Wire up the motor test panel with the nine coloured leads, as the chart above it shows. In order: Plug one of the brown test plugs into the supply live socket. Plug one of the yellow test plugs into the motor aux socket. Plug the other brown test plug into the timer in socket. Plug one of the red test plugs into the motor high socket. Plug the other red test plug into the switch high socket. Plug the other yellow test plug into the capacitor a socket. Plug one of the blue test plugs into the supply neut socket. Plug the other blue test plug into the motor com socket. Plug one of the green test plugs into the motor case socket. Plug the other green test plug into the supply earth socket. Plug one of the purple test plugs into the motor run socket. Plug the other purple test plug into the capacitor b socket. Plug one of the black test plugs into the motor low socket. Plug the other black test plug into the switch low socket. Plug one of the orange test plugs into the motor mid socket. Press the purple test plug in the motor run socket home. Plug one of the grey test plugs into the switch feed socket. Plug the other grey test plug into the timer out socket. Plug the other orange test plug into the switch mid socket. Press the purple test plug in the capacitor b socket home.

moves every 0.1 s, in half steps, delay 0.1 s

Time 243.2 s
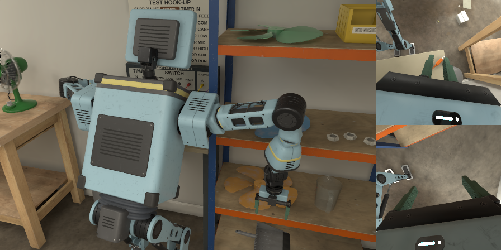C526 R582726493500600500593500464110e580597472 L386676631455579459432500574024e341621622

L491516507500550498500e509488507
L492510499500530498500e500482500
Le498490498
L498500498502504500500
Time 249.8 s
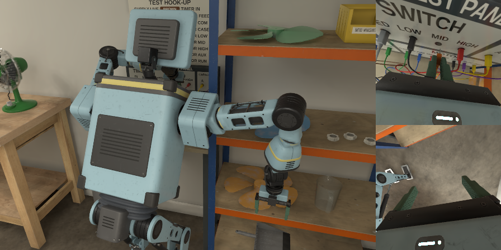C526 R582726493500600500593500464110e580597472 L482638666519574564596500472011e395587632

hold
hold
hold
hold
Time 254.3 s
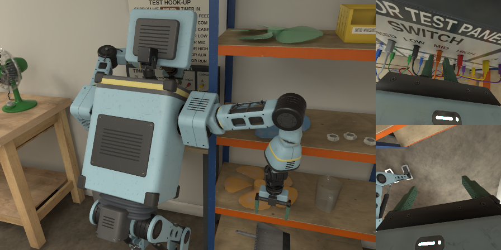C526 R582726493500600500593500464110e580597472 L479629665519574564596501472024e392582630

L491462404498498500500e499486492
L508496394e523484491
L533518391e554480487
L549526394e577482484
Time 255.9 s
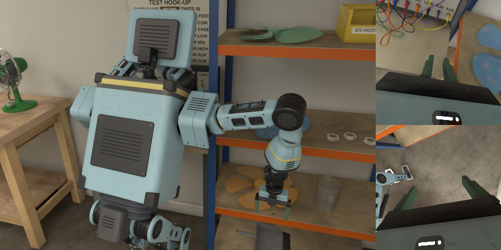C526 R581726493500600500593500464110e580597472 L506638597518575564596500473024e439577610

L509496521
L520494547e488502513
L529490572e483506518
L536486592500502500500e483514524
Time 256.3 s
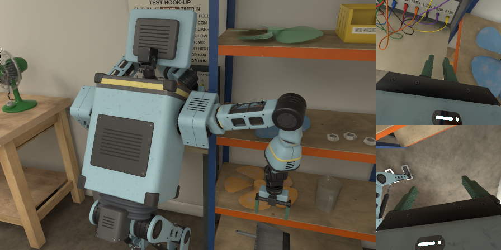C526 R582726493500600500593500464110e580597472 L509637604518575564596500472024e437578613

L541486602e487518524
L540486604e491518519
L541484602502500498500e498520516
L539486602e504524513
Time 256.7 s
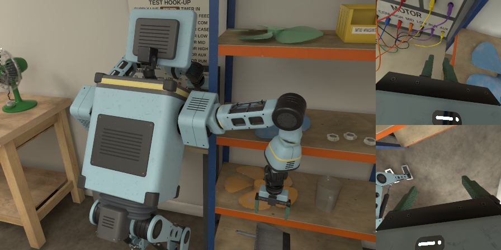C526 R582726493500600500593500464110e580597472 L517634626518575564596500472024e436582617

L537486598e507522509
L532492591e509524507
L528494578e514522504
L521500565
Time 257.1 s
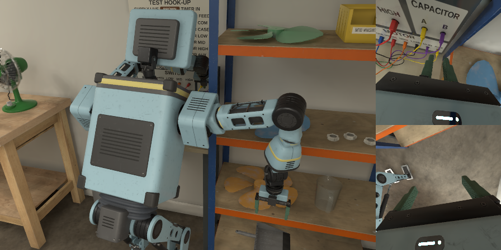C526 R582726493500600500593500464110e580597472 L524632646518575564596500472024e438587618

L517508551
L513518538
L511522526
L508518519
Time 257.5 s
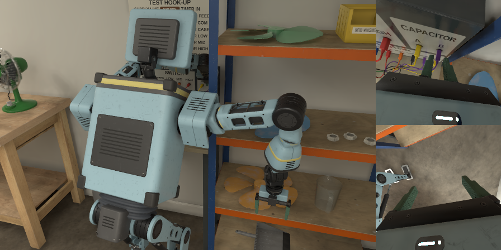C526 R582726493500600500593500464110e580597472 L528634657519575564596500472024e441592619

L503510510
hold
L500500500
L500500500500502500476
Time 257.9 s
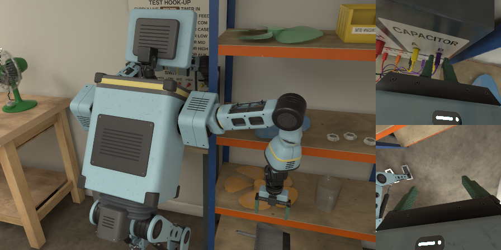C526 R582726493500600500593500464110e580597472 L528636659519574564596500472024e441593619

hold
hold
hold
hold
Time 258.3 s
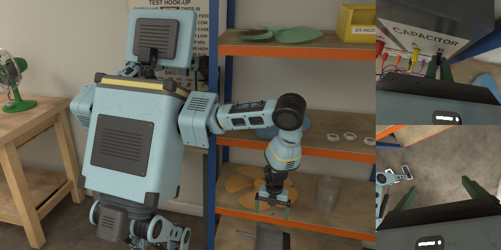C526 R581726493500600500593500464110e580597472 L528636659519574564596500471011e441593620

hold
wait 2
L502500500e497508504
L503500504e503514504
L505500509e503516504
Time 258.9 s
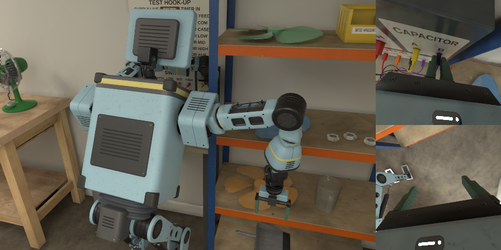C526 R581726493500600500593500464110e580597472 L528636659519575564596500472011e441595620

L504500513e499516506
L504500513e501510504
L504500513e499508504
Le502504502
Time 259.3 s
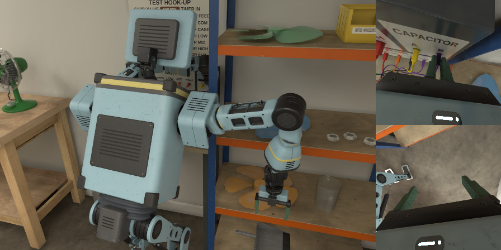C526 R581726492500600500593500464110e580597472 L528636659518575563596501472011e442597621

hold
hold
L503500506
L502500500
hold
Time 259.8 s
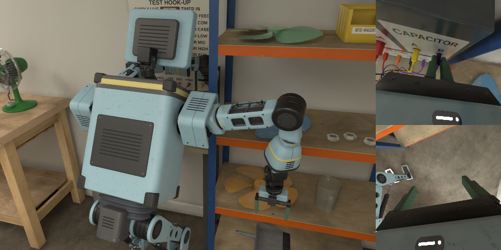C526 R581726492500600500593500464110e580597472 L528636659519575563596500472011e441597621

L502500500502500498500
hold
hold
hold
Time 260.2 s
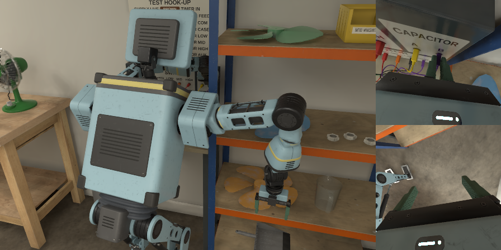C526 R581726493500600500593500464110e580597472 L528636659519574564596500472011e441596621

Le501510504
Le499520508
L502500500500502500513e499526510
Le501518506
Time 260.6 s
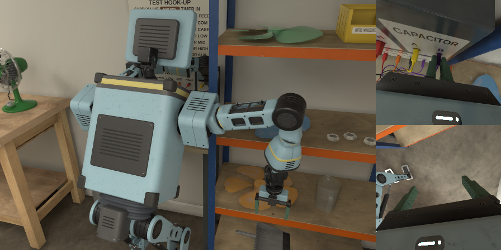C526 R581726493500600500593500464110e580597472 L528636659519574564596500472012e441600622

hold
L497490492
L493474477
L486454458
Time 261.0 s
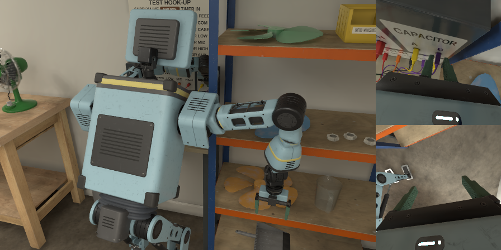C526 R582726493500600500593500464110e580597472 L528632656519574564596500471024e441599622

L480438439
L476450422e485452490
L472484407500498500500e485462492
L468524405e488486500
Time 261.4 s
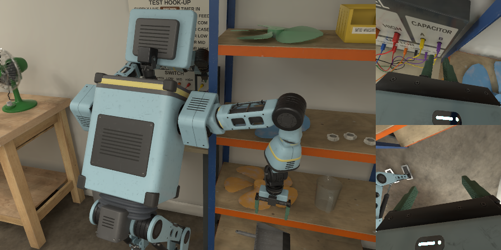C526 R582726492500600500593500464110e580597472 L522625638520574565596500471024e437590621

L468552411e495504505
L469566417e501514506
L469572419e507520505
L469572419e514524502
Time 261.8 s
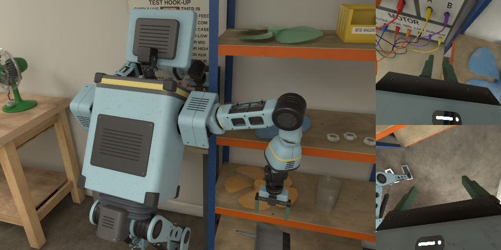C526 R582726493500600500593500464110e580597472 L515639620519574565596500471024e437593622

L467570419e519520496
L467570419
L468568421e533548494
L475556434e530568502
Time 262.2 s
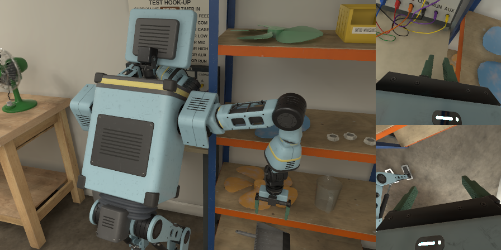C526 R582726493500600500593500464110e580597472 L509652604519574565596500472024e443599621

L482540453e524568503
L490524472e516542500
L495510489500500500500
hold
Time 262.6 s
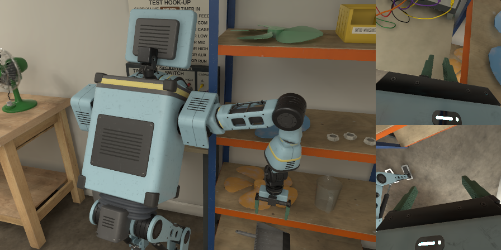C526 R582726493500600500593500464110e580597472 L506658598519574564596500472024e446609621

L500500500
hold
hold
hold
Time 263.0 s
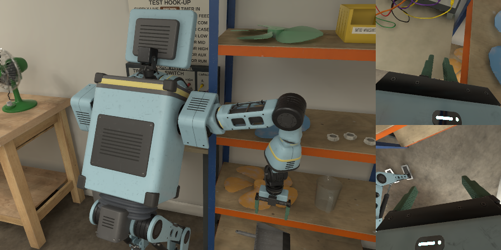C526 R582726493500600500593500464110e580597472 L506658598519574564596500472024e446609621

hold
hold
hold
hold
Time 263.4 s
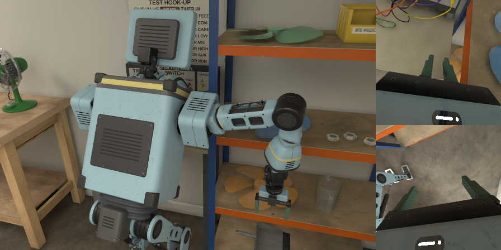C526 R582726493500600500593500464110e580597472 L506658598519574564596500472024e446609621

done
